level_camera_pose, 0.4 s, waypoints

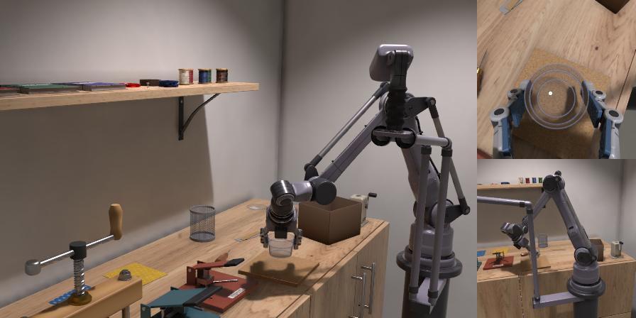R 127 490 1363, 6 76 65, 100 0 -10, 70. Camera 566, 0 19 98, 100 -2 0
R532623591506576565600500490070

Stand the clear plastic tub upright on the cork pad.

R532631590507576564600500490057
